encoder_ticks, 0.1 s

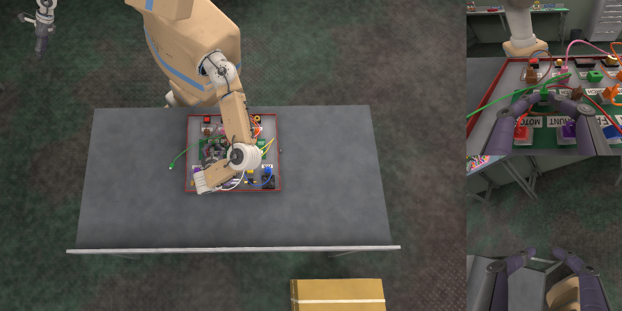R joints 136 58 -113 120 -73 -4 -77, 465 -350 283, 59 2 -80, -53 -74 -41, 27, tips 0 -22 146, 0 22 146. L joints 81 66 -120 93 -70 52 68, 148 329 43, -56 -67 -49, -77 64 1, 7, tips 0 12 145, 0 -12 146. Torso joints 481. Base. Camera 438 808 1437, -22 -26 -94, -76 65 0
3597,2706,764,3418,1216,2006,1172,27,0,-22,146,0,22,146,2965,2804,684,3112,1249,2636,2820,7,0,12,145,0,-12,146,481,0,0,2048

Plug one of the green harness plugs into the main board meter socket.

3598,2706,764,3418,1215,2006,1173,27,0,-22,146,0,22,146,2965,2806,689,3118,1251,2631,2829,5,0,18,145,0,-15,145,481,0,0,2048
